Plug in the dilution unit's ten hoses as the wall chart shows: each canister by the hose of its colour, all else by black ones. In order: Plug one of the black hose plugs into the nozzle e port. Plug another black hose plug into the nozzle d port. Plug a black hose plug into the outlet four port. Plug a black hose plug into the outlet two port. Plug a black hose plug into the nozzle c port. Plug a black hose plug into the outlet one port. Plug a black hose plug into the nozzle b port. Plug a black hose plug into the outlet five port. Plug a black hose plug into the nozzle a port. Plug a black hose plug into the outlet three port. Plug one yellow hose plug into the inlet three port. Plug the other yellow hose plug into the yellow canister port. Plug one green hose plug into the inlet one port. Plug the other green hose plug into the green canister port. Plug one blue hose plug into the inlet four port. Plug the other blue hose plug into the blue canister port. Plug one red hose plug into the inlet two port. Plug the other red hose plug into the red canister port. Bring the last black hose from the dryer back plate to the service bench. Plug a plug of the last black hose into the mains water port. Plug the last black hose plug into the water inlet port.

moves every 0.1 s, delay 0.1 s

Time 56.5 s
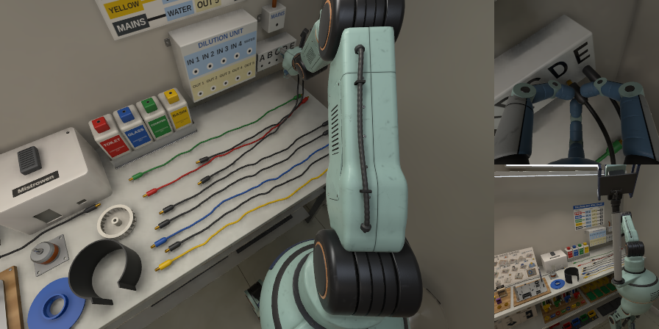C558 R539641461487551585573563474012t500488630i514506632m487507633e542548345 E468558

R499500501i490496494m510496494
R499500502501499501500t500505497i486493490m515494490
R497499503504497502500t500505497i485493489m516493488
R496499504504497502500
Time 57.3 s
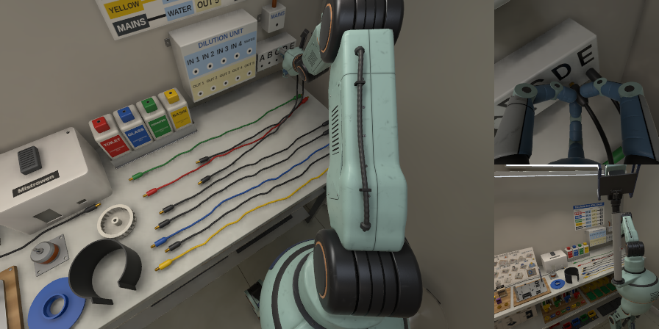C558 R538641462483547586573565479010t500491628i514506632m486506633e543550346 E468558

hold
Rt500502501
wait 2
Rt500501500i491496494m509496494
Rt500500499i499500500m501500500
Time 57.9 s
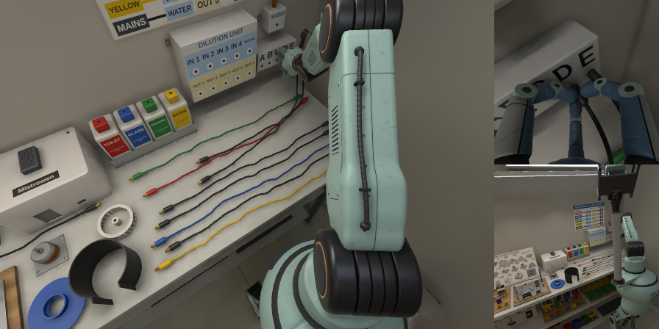C558 R538641462483547586573565479010t500491628i514506632m486506633e543550347 E468558

Rt500498500i502501500m498501500
Rt500495500i504502500m496502500
hold
hold
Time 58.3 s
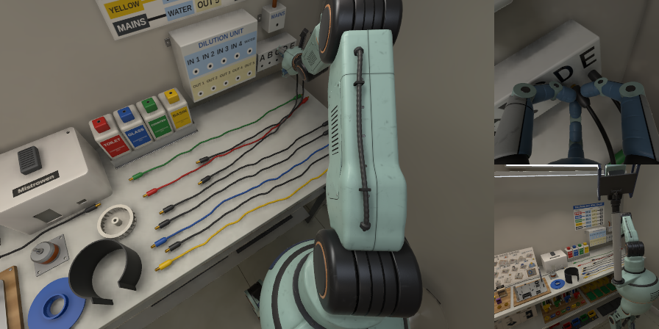C558 R537641463483547586573565479015t500489627i516507632m484507633e543550346 E468558

hold
Rt500498502
R500500499503498500500t500498502
R503501496508494501500
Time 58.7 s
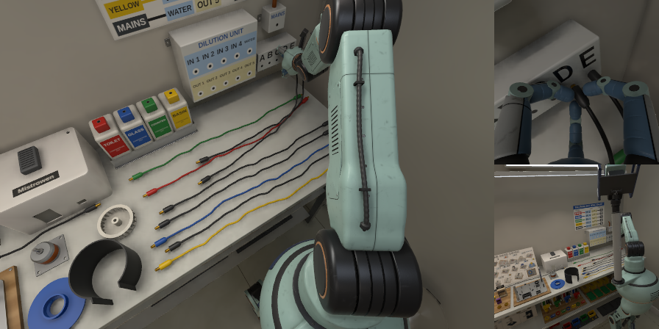C558 R537641463483547586573565479018t500488627i517508632m482508633e543550347 E468558

R505503494512492501500t500498501
R507504493514491501500t500497502i500501500m500501500
R506502493514491501500t500496503m501501500
R506503493514490501500i499501500
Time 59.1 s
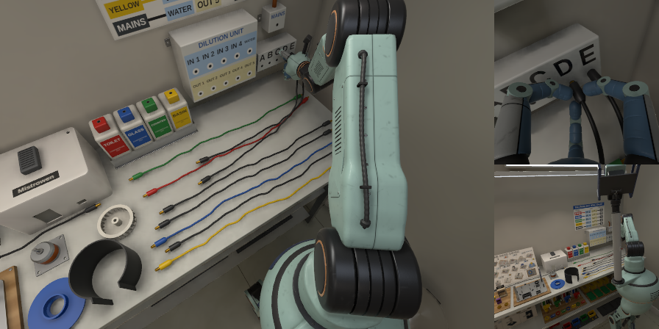C558 R539641461473533590573568498020t500485629i517508632m482508633e548554348 E468558

R506502493514490501500t500497502
R507503493513491502500
R505502495510493502500t500499501
R502501498505496501500m500501500
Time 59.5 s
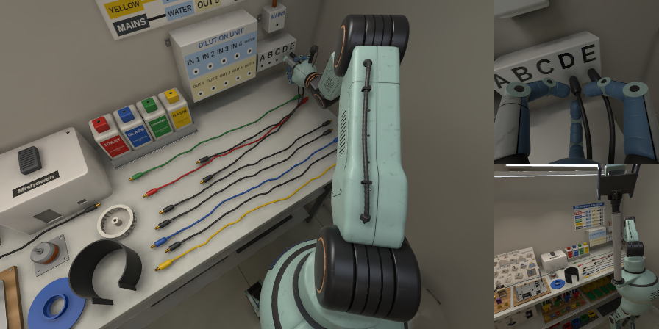C558 R541641457459514590571567522022t500481632i517509632m483509633e555562351 E468558

hold
hold
hold
hold
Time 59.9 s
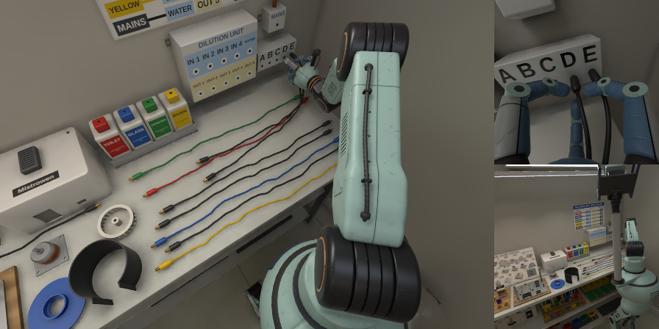C558 R541641457456509589569567527023t500481632i517509632m483510633e556565352 E468558

hold
Rt500505500i496498500m504497500
hold
Ri496498500m504497500
Rt500504500i496498500m505498500
Rt500504500i496498500m505498500
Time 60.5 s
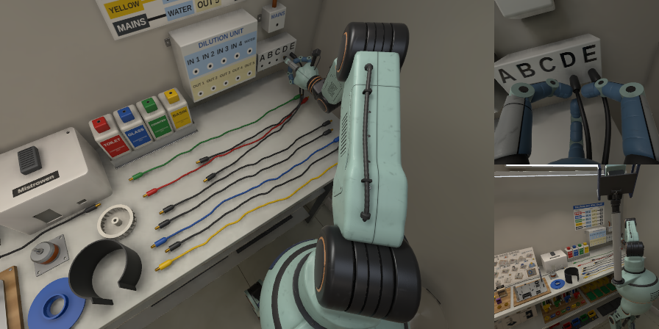C558 R542641457456509589569567527014t500485632i513508632m487507633e556565352 E468558

Ri496498500m505498500
R500500500t500504500i496497500m505497500
Rt500504500i496497500m505497499
Rt500504500i495497499m505497499
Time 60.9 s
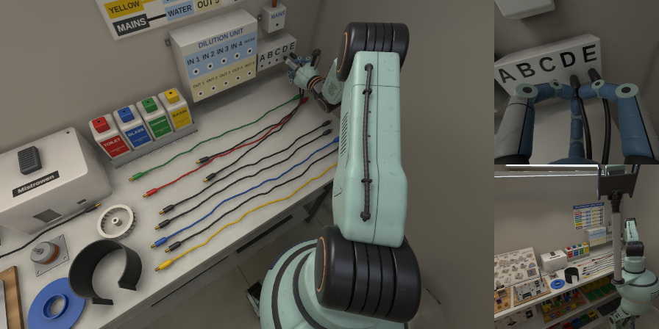C558 R542641457456509589569567527006t500489632i510506633m491506633e556565352 E468558

Rt500504500i494498499m501500499
Rt500505500i498500499
R498500503t500505500
R497500505t500506500
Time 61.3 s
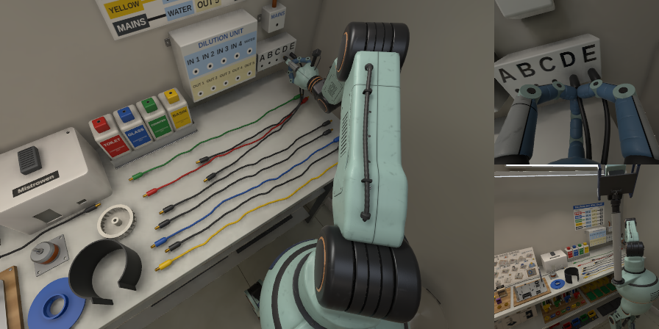C558 R542641456456509589569567527003t500493633i509505634m490505634e556565352 E468558

R495500507t500502498i495496496m505497496
R494500509t500504496i490493493m509494493
R493501511t500506494i487490490m513491490
R492501512t500507495
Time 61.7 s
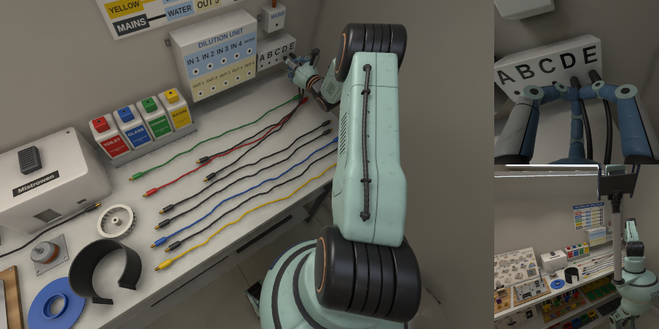C558 R541641458456509590569567527002t500496631i509507633m491506633e555565353 E468558

R491500513t500507496i487491492
R490500514
R489500516m512493493
R488500517
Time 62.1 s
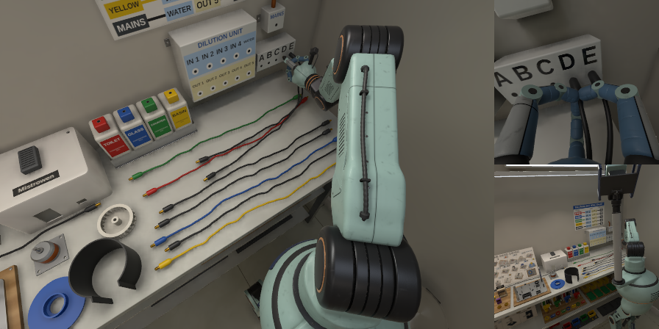C558 R540641460457509590569567527001t500496629i509507631m492505631e555566354 E468558

R488500517
hold
hold
R487501518
R486501519
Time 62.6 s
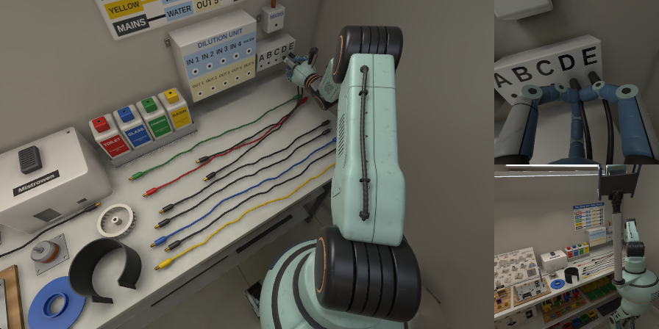C558 R540641461457509590569567526001t500496628i509507630m492506629e554567354 E468558

R486500520
R485501521
R485501521
hold
